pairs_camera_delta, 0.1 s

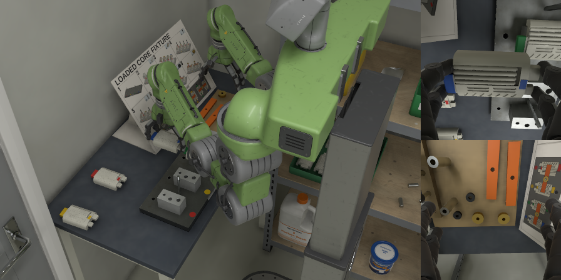R 39 -214 1946, 2 72 70, -89 -30 33, 126, tips 18 -74 147, 18 74 147, -18 74 146, -18 -74 147. L -134 -4 1754, 0 71 70, 90 31 -32, 94, tips 19 62 147, 18 -47 147, -18 -63 148, -18 61 148. Base. Camera 1355, -2 -71 -70

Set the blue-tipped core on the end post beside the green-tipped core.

R: position x=+0 y=+0 z=+0 thumb thumb_x=+0 thumb_y=+0 thumb_z=+0 index index_x=+0 index_y=+0 index_z=+0 middle middle_x=+0 middle_y=+0 middle_z=+0 ring ring_x=+0 ring_y=+1 ring_z=+0 | L: position x=+57 y=-35 z=+10 rotation rx=+0.0 ry=+0.4 rz=-0.4 grip=-14 thumb thumb_x=+0 thumb_y=-29 thumb_z=+1 index index_x=+0 index_y=+42 index_z=-9 middle middle_x=+0 middle_y=+42 middle_z=+0 ring ring_x=+0 ring_y=-41 ring_z=-1 | base forward=+0 left=+0 turn_left=+0.0
